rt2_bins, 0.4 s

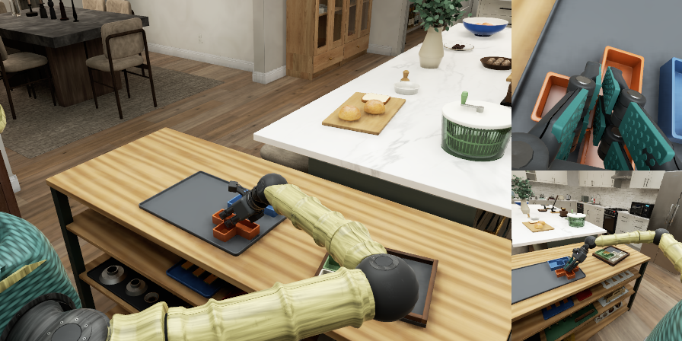R 739 -60 55, 11 72 -69, 99 -15 0, 6. Camera -224 -735 846, 76 45 -47, 50 -86 -2

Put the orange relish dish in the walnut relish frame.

0 128 128 158 128 128 128 255
